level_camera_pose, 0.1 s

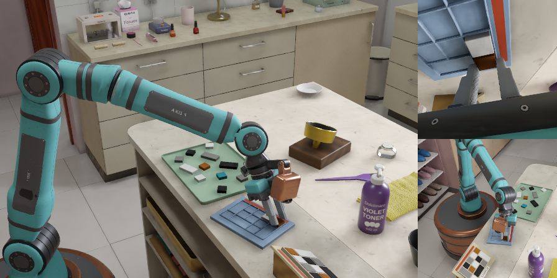R 158 818 1087, 31 90 -31, 71 0 70, 26. Camera 849, -1 47 88, 100 3 0
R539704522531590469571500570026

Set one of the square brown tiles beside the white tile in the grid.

R540705522531590469571500570041
